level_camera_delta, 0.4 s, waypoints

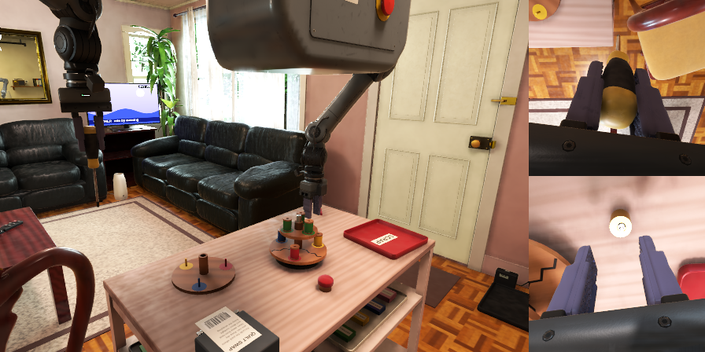R 175 437 1089, 0 100 0, 73 0 69, 41. L -384 127 715, -1 100 0, -85 0 -53, 27. Base. Camera 1330, 0 27 96, 100 -1 0

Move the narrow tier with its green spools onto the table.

R460412389500497500494 L500500500500500500491 B500500500
